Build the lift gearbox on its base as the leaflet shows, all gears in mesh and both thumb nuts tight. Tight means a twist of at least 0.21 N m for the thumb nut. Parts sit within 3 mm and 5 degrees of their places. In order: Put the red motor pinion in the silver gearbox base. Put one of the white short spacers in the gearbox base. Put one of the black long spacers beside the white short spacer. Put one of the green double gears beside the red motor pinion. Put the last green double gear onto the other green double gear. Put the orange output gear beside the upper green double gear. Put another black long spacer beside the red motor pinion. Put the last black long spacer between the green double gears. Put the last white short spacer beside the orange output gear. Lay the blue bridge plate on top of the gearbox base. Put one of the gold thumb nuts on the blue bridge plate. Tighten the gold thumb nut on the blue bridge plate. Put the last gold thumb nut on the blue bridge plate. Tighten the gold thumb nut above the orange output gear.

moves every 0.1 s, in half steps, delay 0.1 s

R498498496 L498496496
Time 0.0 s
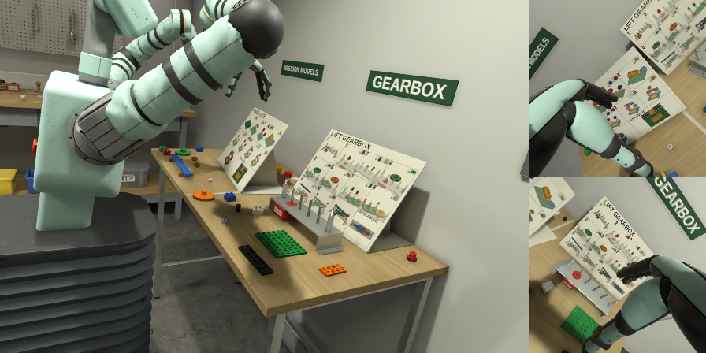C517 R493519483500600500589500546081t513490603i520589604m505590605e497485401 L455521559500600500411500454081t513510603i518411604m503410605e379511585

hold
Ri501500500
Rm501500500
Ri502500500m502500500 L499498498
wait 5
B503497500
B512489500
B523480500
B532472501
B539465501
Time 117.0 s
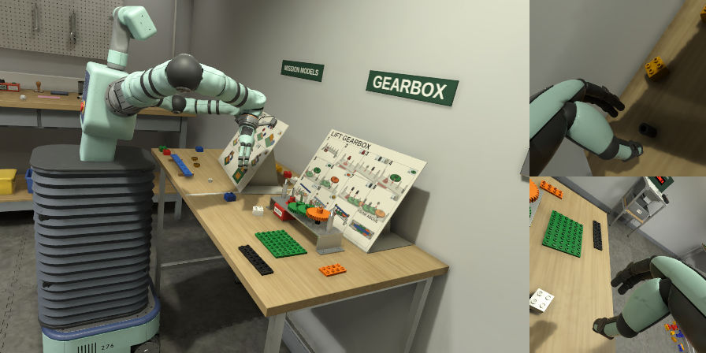C517 R497574517500600500488500401046t513510604i520569605m505568605e451511487 L497599698500600500403500476046t513490605i520431605m506431606e400560690

L498502496t500496500i500505500m500506500
L500510491
L500518491t500496500i500505500
L499526494t500495500i500505500m500506500
L498530496t500495500i500505500m500506500
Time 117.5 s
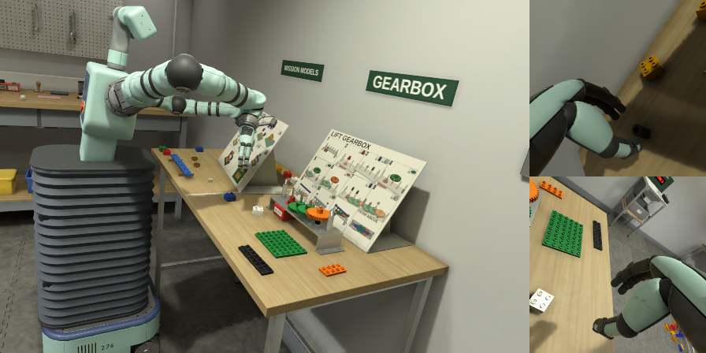C517 R497574517500600500488500401046t513510604i520569605m505568605e451511487 L498602697500600500403500476037t513486605i520436606m506437606e401561689

L496528497t500495500i500506500m500506500
L497522499t500495500i500506500m500506500
L496514500t500494500i500506500m500506500
L496504500t500494500i500506500m500506500
Lt500494500i500506500m500506500
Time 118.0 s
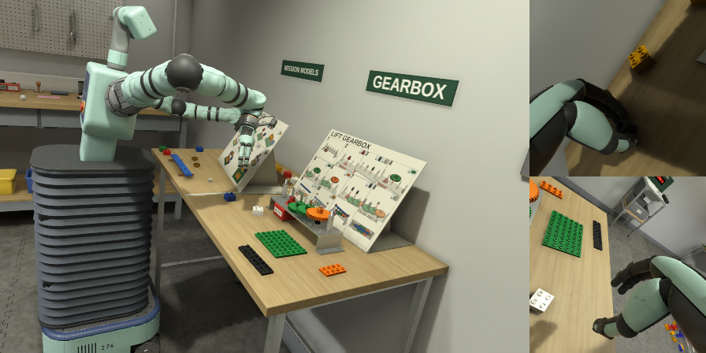C517 R497574517500600500488500401046t513510604i520569605m505568605e451511487 L498609696500600500403500476021t513479605i520445606m506446606e401564687

Lt500494500i500506500m500506500
Lt500494500i500506500m500506500
L497496499498502501500t500498499i500506499m500502499
Lt500496499i500502500m499503499
L496498500500500500500t500491497i499503498m499505497
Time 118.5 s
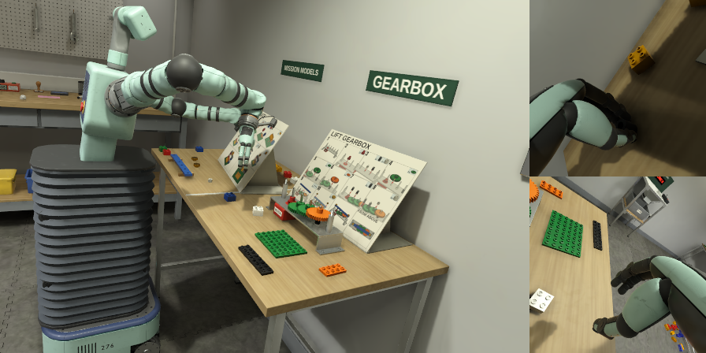C517 R497574517500600500488500401046t513510604i520569605m505568605e451511487 L498609696500600500403500477011t513475605i520452606m506451606e401564687

Lt501485496i499504498m499507497
Lt501487496m500506497
L496494502500498500500
L498484501
L497474499t500489497
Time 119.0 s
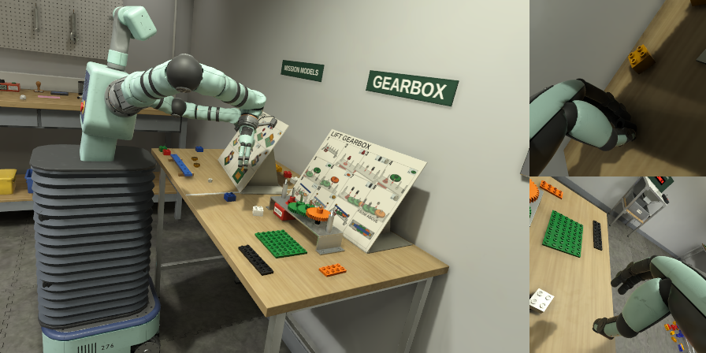C517 R497574517500600500488500401046t513510604i520569605m505568605e451511487 L498609697500600500403500476009t513473605i520452605m506451606e401564687

L496458500
L496442500
L493428499
L486420493500498500500
L461430478500496500500
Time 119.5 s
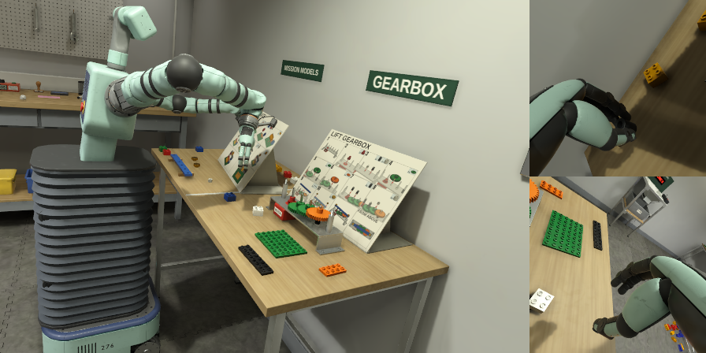C517 R497574517500600500488500401046t513510604i520569605m505568605e451511487 L497594696500600500403500476009t513473605i520452605m506451606e401559690

L434448462500492500500t500486496i498506498m499507497
L416466457498490501500t500485495i498507498m499508497e448508544
L412476457498490501500
L408480459499490503500
L409482461497490504500t501485495
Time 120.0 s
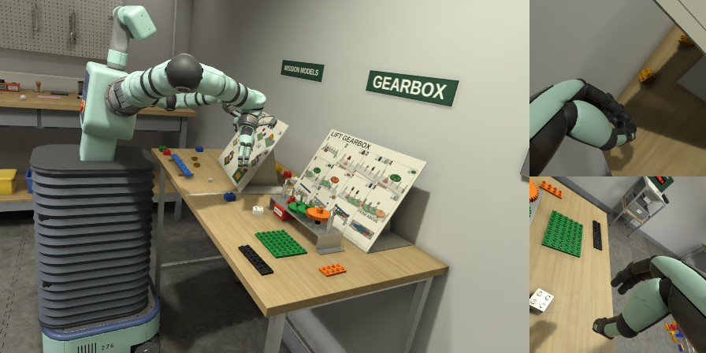C517 R496574517500600500488500401046t513510604i520569605m505568605e451511487 L478583686501600501405502468009t513472605i520452606m505451606e389559701

L417482450497490504500i499507497
L429484438499490503500
L449486422499490503500
L469484409499492503500
L483486402499494503500
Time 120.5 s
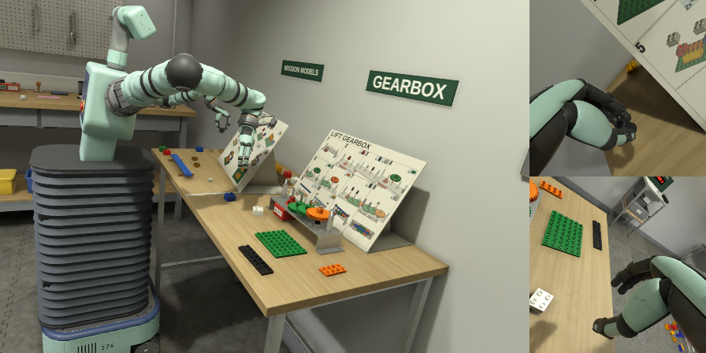C517 R496574517500600500488500401046t513510604i520569605m505568605e451511488 L460579669501600501409501459008t513472605i520452605m505451606e382557706

L491488400499494503500
L496490401498494501500
L498490402498496501500
L499488412498496501500
L499490426e548476451
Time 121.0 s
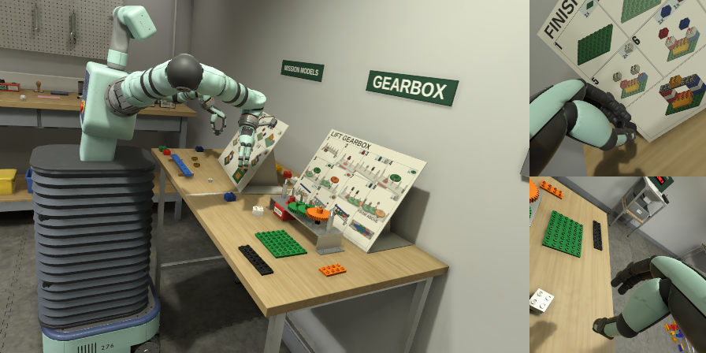C517 R497574517500600500488500401046t513510604i520569605m505568605e451511488 L459577641500600500411500454008t513472605i520452605m505451606e399549695

L499492445500498500500e535486462
L498492463500498500500e524490471
L498494481t500487496i498506498
Lt500489496i498505498m500507496
Lt500489497m500507497
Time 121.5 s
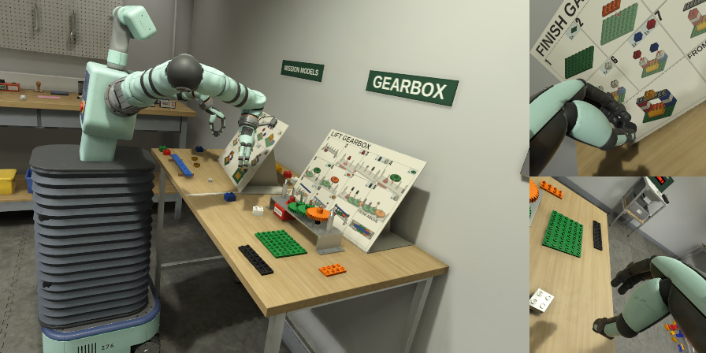C517 R497574517500600500488500401046t513510604i520569605m505568605e451510488 L459575630500600500412500453008t513472605i520452605m505451606e408543686

L496498502
Lm499506498
hold
B500499500
B499494500
